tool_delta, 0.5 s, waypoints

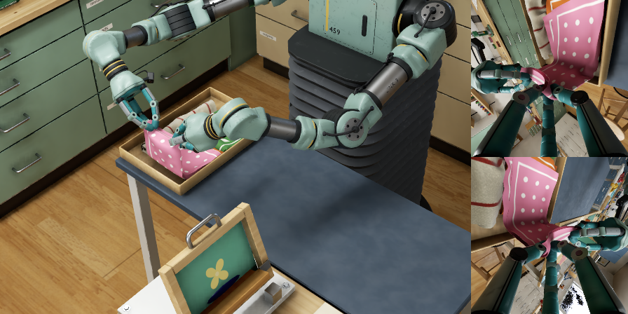R -272 1188 1473, 51 62 -60, 23 -77 -60, 0, tips 0 -9 149, 8 5 148, -3 6 148. L -199 1186 1406, -64 62 46, 62 77 -18, 0, tips 0 8 149, 6 -5 148, -5 -5 149. Base. Camera 1324, -3 66 75, 100 5 0

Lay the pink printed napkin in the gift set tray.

R544458517519495475520t500522487i476486482m521483483 L545545517482495526522t500478487i476515482m525517481 B500500500
